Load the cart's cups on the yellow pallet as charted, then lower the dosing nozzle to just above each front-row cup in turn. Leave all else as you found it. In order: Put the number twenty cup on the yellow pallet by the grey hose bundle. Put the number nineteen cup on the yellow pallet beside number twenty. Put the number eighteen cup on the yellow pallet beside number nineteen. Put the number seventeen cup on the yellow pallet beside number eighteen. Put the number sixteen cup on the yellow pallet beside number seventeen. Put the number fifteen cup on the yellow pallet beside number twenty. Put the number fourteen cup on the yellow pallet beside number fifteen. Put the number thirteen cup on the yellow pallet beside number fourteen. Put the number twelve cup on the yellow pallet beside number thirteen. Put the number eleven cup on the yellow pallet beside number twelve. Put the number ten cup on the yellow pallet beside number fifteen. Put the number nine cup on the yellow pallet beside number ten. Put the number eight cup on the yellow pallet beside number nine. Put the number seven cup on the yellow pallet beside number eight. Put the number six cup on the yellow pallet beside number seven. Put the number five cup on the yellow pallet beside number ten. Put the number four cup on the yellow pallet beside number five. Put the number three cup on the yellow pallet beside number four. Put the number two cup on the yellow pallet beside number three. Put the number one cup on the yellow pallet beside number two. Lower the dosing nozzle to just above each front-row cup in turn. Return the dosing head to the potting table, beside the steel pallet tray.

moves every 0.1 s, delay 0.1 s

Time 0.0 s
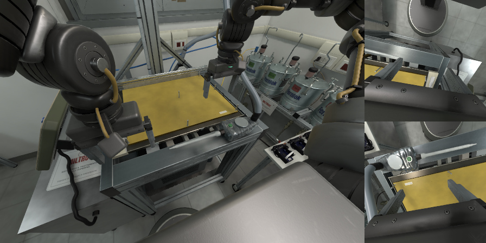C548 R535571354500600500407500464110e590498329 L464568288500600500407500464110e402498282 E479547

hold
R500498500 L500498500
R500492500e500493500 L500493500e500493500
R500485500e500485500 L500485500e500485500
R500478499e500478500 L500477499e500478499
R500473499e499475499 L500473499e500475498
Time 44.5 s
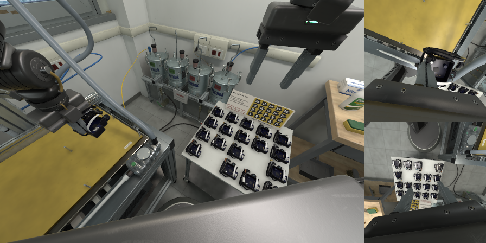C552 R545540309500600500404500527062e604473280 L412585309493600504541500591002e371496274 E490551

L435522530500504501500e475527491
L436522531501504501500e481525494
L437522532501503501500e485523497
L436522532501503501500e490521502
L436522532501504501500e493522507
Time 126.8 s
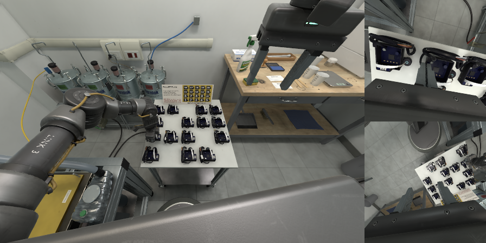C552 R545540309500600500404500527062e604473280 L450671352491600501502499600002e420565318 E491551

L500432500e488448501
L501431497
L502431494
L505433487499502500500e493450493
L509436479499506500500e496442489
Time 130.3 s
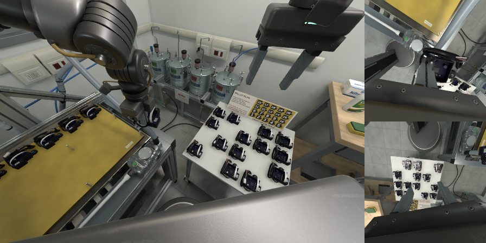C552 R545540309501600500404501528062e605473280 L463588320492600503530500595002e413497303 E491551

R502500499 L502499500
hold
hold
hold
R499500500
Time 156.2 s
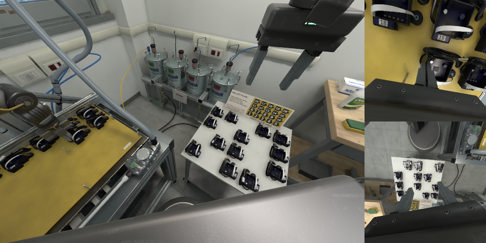C552 R545540309500600500404500527062e604473281 L351641334493600505555500583002e352543276 E491551

hold
hold
L500500500
hold
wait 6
L500500500500500500515
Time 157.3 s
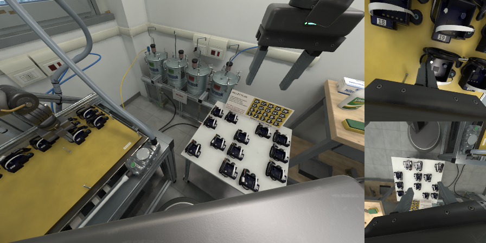C552 R545540309500600500404500527062e604473281 L351641334493600505555500583002e352543276 E491551

L500500500500500500512
hold
hold
L500498500
L500490500
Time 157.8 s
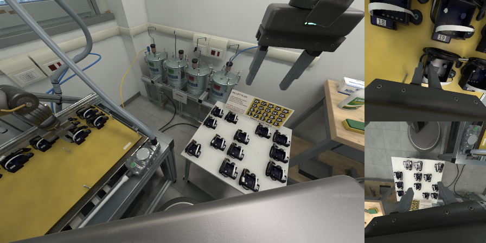C552 R545540309500600500404500527062e604473281 L351641334493600505555500583014e352543276 E491551

L500478500
L500461500
L503449499
L512445497
L524451493499498500500
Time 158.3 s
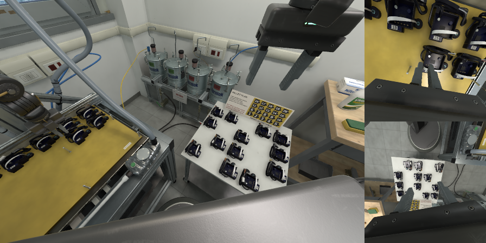C552 R545540309500600500404500527062e604473281 L352624334493600505555499583014e351536273 E491551

L541464489499495500500e505474498
L555476486499492500500e509474503
L563484484499492500500e512477508
R501500500 L566487483499492500500e516476512
L567487482499492500500e520476517
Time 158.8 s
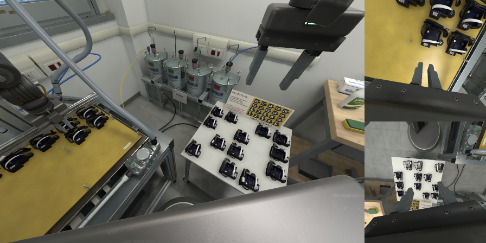C552 R545540309500600500404500527062e604473281 L375609328492600504547500588014e354524272 E491551

L567487482499492499500e522479520
L567487483499492499500e525481523
L567488484499492499500e534473525
L567487485499491499500e541471526
L567486488500490499500e545474527
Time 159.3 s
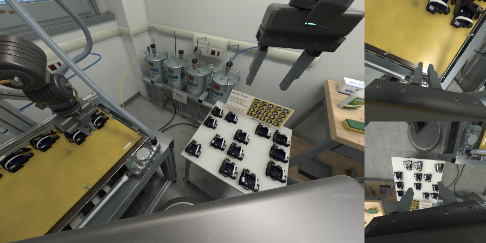C552 R545540309501600500404501527062e604473281 L408603319491600503534500594014e367512283 E491551

L569485492500491499500
L568485496499493499500
L568484501499493499500
L567484505499493499500e558485522
L563484508499493499500e556487517
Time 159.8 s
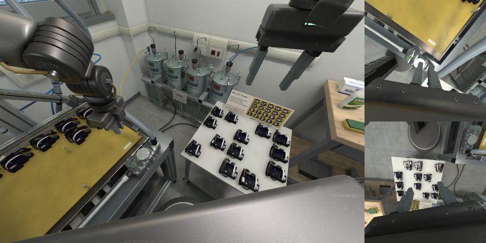C552 R545541309501600500404501527062e604473281 L441595317491600502520500598014e391501296 E491551

L555485508500494500500e549490512
L542488507500495500500e537494508
L527493505500497499500e524496504
L513497502500498499500e511498502
hold
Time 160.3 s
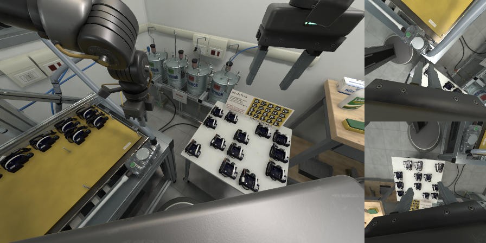C552 R545540309500600500404500528062e603473281 L463589320491600501512501599014e413496301 E490551

hold
hold
hold
B500500497
B500500490
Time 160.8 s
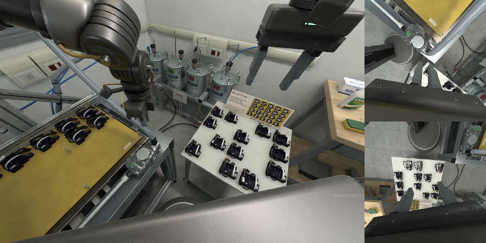C552 R545540309500600500404500527062e604473281 L463589320491600501511500599014e414496302 E491551

B500500480
L501500500 B500500470
B500500460
R502500499 B500500452
R502500499 L501499500 B500500445
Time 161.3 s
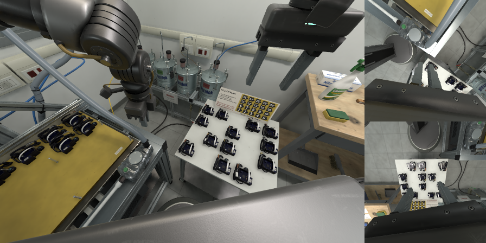C552 R545540309501600500404501527062e604473281 L463589320491600501511500599014e415496302 E491551

L501499500 B500500438
B500500432
B500500427
B500500424
B500500422
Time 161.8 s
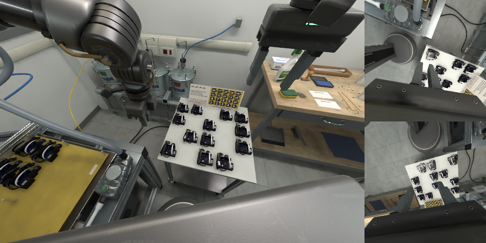C552 R545540309500600500404500528062e602473284 L464589320491600501511500599014e412496299 E491551

L500500500 B500500421
B500500421
B500500422
B500500425
B500500430
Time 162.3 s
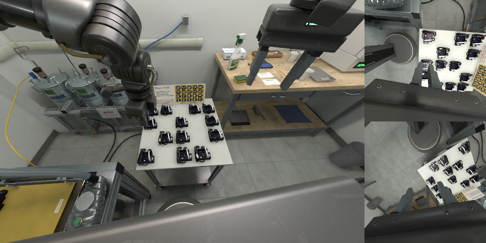C552 R545541309500600500404500527062e602473284 L464589320491600500511501599014e412496299 E491551

B500500436
L499500499 B500500442
B500500449
B500500456
L499500500 B500500465
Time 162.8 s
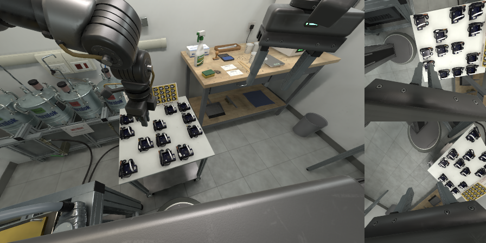C552 R545541309500600500404500527062e603473282 L464589320491600501511500599014e413496300 E490551

B500500475
B500500485
R498500500 L498500499
hold
hold
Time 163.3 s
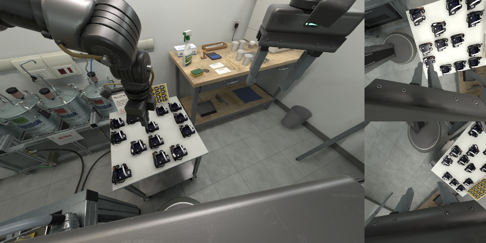C552 R545541309500600500404500527062e604473281 L463589320491600501511501599014e414496302 E490551

hold
hold
L501502501
L500511505500497500500
L500523510500494500500
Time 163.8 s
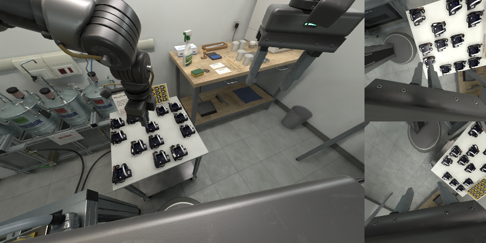C552 R545541309500600500404500527062e604473281 L463590320491600501511500599014e414496302 E490551

L500540517500491500500
L500553523500488500500
L500561527500486500500e510545524
L501565529501485500500
L501566528501484500500
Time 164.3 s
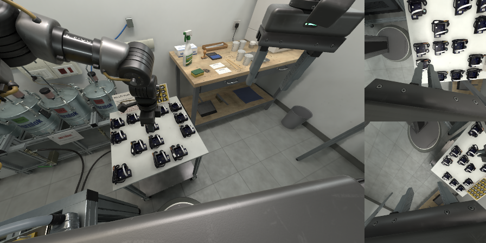C552 R545541309500600500404500527062e604473281 L464613330491600498492501600014e418512311 E491551

L500567527501483500500
L500567526501485500500
L500569524501487500500e516555510
L500566521501491500500e519551506
L500561517502494500500
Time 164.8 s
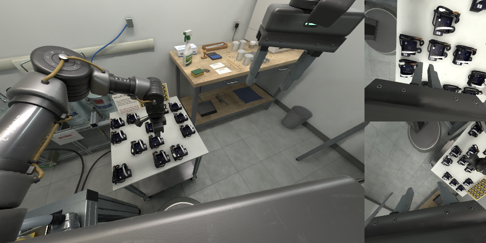C552 R545540309500600500404500527062e604473281 L464647343492600496467501594014e426540319 E491551

L501547512
L500532507501498500500
L500516504
hold
hold
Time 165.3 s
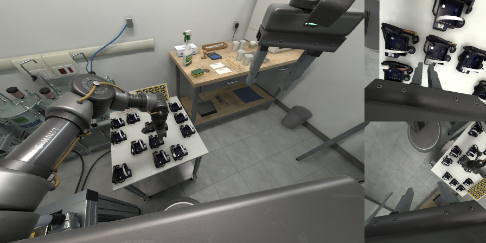C552 R545540309500600500404500527062e604473281 L464665348492600496463500593014e432557320 E491551

hold
L491502497
L482507494501501499500
L480514493
L484520494e484518497
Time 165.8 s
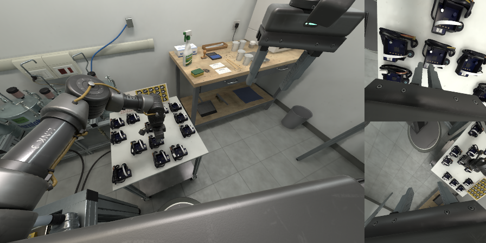C552 R545540309500600500404500527062e604473281 L460667346492600498464499593014e428558320 E490551

L491524497e494524497
L497525499
L501523500
L501519500500500500486
L500512500
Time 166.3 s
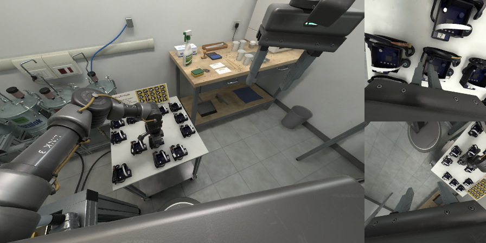C552 R545540309500600500404500527062e604473281 L457678345492600497464500593014e425567318 E491551

hold
hold
L500500500
hold
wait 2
L500489500
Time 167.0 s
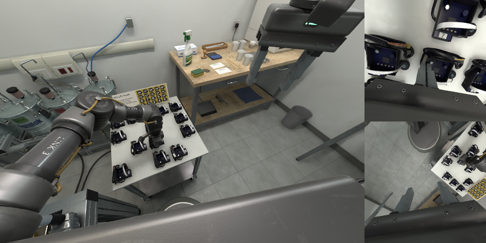C552 R545540309500600500404500527062e604473281 L457680345492600497464500593002e426570318 E491551

L500477500
L500461500
L500449499
L500439500
L500435499
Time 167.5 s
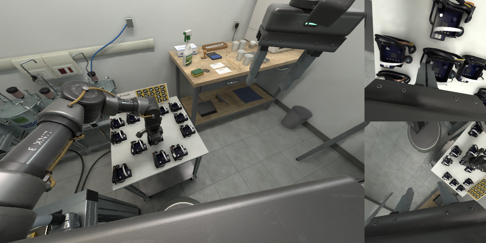C552 R545540309500600500404500527062e604473281 L457666345493600498464499593002e422560319 E491551

L501434498
L501434496e492452496
L502435491499504501500e495451494
L504436485499508501500e494451491
L506437478500514500500e497444487
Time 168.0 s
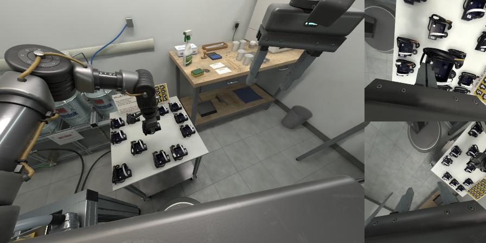C552 R545540309500600500404500527062e604473281 L458634344492600498465499594002e416536318 E491551

L507440472499518500500e499442483
L508442467499520500500e499446481
L509444465499520501500e498453480
L508448467499519501500e498458479
L507454471499517501500e499464480
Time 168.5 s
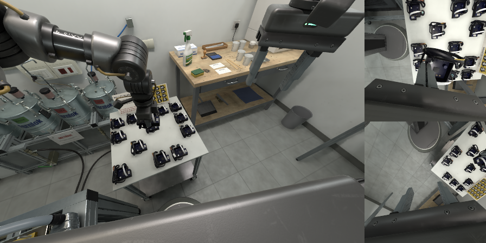C552 R545541309500600500404500527062e604473281 L461604330492600500494499600002e414510310 E491551

L506464478499513500500e499472483
L504475484499509500500
L502488492499505500500
L501496497
hold
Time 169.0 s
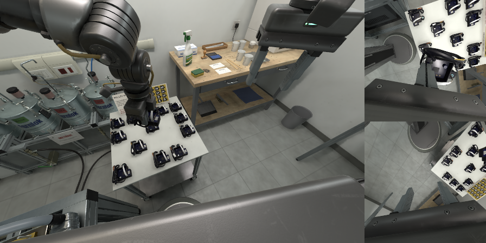C552 R545540309500600500404500527062e604473281 L463588320491600501514500599002e414497302 E491551

hold
hold
B500500502
B500500508
B500500518
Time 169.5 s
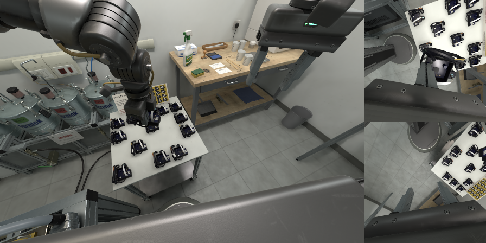C552 R545540309500600500404500527062e604473281 L464588320491600501514500599002e414497302 E491551

B500500528
L498500500 B500500537
R498500500 B500500545
R498500500 B500500552
L499499500 B500500559
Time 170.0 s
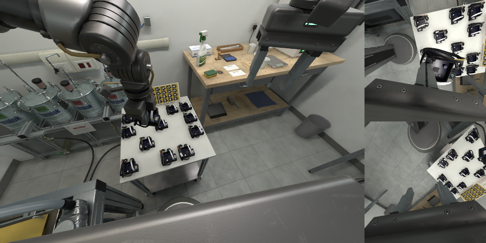C552 R545541309500600500404500527062e604473281 L463588320491600501514500599002e414497302 E490551

B500500565
B500500571
L498500499 B500500574
B500500578
R499499499 B500500579
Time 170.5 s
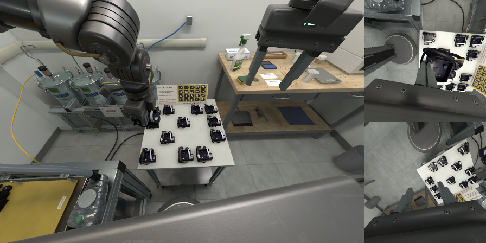C552 R545541309500600500404500527062e604473281 L463588320491600501514500599002e413497302 E490551

B500500579
B500500579
B500500577
R500500500 B500500575
B500500571
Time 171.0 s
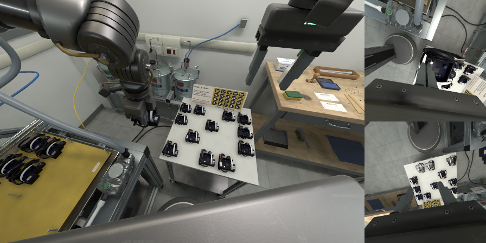C552 R545540309500600500404500527062e604473281 L463588320491600501514500599002e413497302 E491551

B500500566
B500500560
B500500553
R501500499 B500500546
L502500500 B500500538
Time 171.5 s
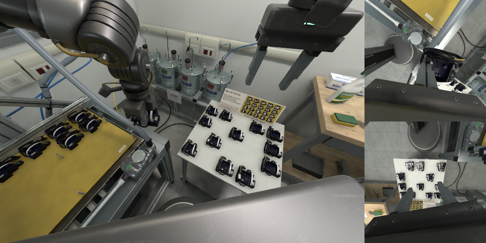C552 R545540309500600500404501527062e604473281 L463588320491600501514500599002e413497302 E491551

B500500530
B500500520
R502500499 B500500510
L501499500
hold
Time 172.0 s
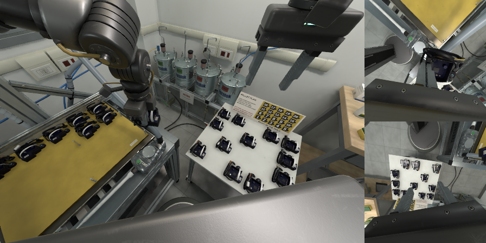C552 R545541309501600500404501527062e604473281 L463588320491600501514500599002e414498302 E491551

hold
hold
hold
L491495493500502500500e493490491
L482489486500505500500e484481482
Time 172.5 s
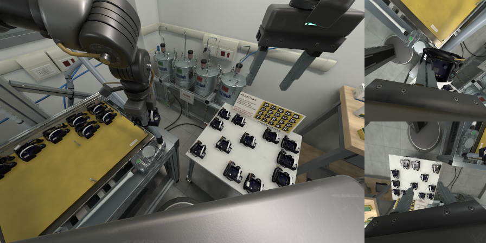C552 R545541309500600500404500527062e604473281 L463588320491600501514500599002e414497302 E491551

L467484479500508500500e467479474
L452485475500510500500e453486469
L439492479500511500500e442496468
L432501486500510500500e439506469
L431511496499509500500e442515473
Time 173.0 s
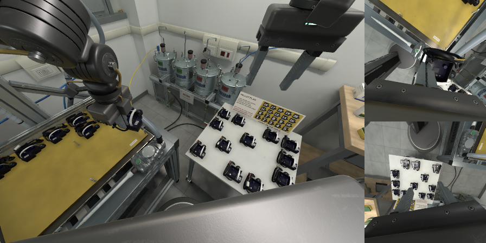C552 R545540309500600500404500527062e604473281 L445582311492600503528500596002e395491290 E490551

L433518503500508500500e448522475
L434521506500507501500
L433522507500506501500
L432523507500506501500
L432523507501506501500e462529472
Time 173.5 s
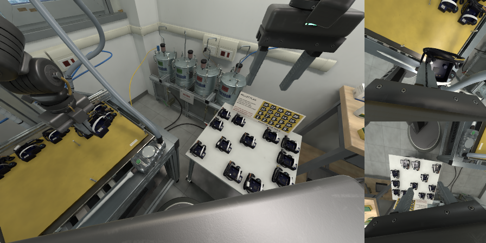C552 R545541309500600500404500527062e604473281 L411591312493600503541500591002e368502277 E490551

L432523507501506501500e467527472
L433522507501506501500e472526473
L432522508501506501500e476525475
L432522508501506501500e481524479
L431522508500506501500e484524483
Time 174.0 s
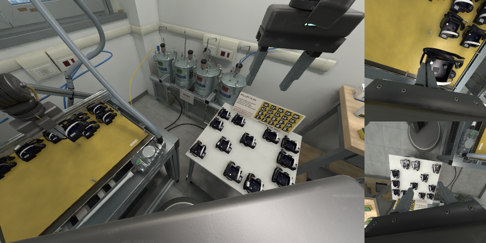C552 R545541309500600500404500527062e604473281 L381601315493600504550500587002e352516263 E491551

L433523507500506501500
L437527507501506501500
L444533506501506501500
L460545504e494531504
L477555503e495540508
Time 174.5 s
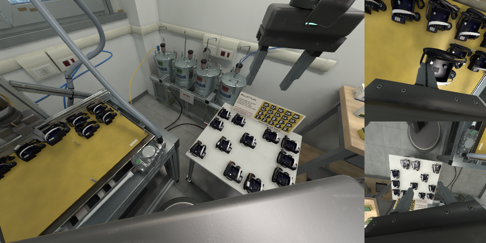C552 R545540309500600500404500528062e604473281 L346615319494600505559500580002e346528258 E491551

L490556502e496538506
L496548501e498532505
L500533500e499524503
L501521500e499516501
L501509500
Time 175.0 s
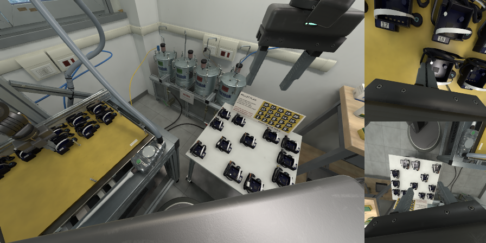C552 R545540309500600500404500527062e604473281 L340640319494600505560500580002e344544261 E491551

hold
hold
hold
L500500500
hold
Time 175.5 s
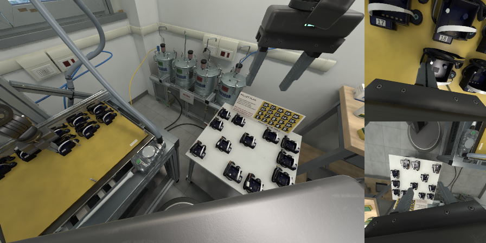C552 R545541309500600500404500527062e604473281 L340642319494600505560500580002e344546261 E491551

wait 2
L500501501500500500514
L500501501500500500512
hold
L500500500
L500499500
